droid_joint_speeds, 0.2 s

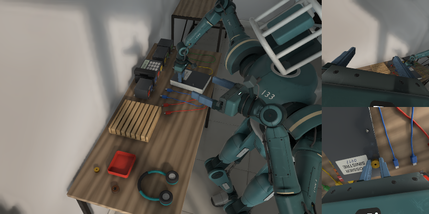R joints 26 111 -74 107 -80 41 -143, 213 -563 62, 0 1 -100, 68 73 1, 22. L joints 75 50 -27 138 -104 58 26, 367 67 557, 57 -82 -7, -82 -55 -17, 110. Torso joints 412. Base. Camera 664 637 1112, -18 -68 -71, -96 28 -2

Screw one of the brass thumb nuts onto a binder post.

[0.01, -0.04, -0.02, -0.03, -0.02, 0.00, -0.53, 1.00, 0.00, 0.00, 0.00, 0.00, 0.00, 0.00, 0.00, 0.00, 0.000, 0.000, 0.000, 0.00]
